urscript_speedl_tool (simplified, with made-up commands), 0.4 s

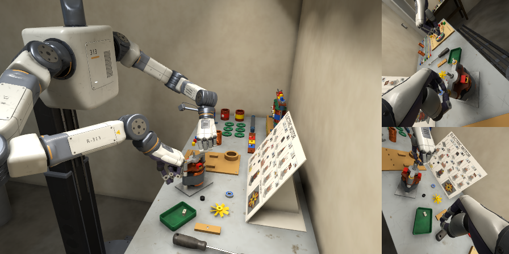R -66 467 679, -2 100 -1, 96 2 29, 0, tips 13 38 123, 19 48 125, 7 44 68, -10 41 61, -21 40 55. L 47 509 925, 7 100 0, 12 0 99, 0, tips 18 -35 105, 19 -56 107, 6 -44 72, -10 -40 63, -21 -39 57. Base. Camera 644, 0 39 92, 100 1 0

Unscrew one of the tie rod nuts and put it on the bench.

right: speedl(in_tool([0.000, 0.000, 0.000, 0.00, 0.00, 0.00]), a=5)
right: rq_move(255)
right: set_thumb([0.000, 0.000, 0.000])
right: set_index([0.000, 0.000, 0.000])
right: set_middle([0.000, 0.000, 0.000])
right: set_ring([0.000, 0.000, 0.000])
right: set_little([0.000, 0.000, 0.000])
left: speedl(in_tool([0.000, 0.008, 0.001, -0.14, 0.01, -1.89]), a=5)
left: rq_move(255)
left: set_thumb([0.000, -0.001, 0.000])
left: set_index([0.000, 0.006, 0.001])
left: set_middle([0.000, 0.000, -0.010])
left: set_ring([0.000, 0.000, -0.006])
left: set_little([-0.001, 0.001, -0.006])
set_base([0.000, 0.000, 0.000])
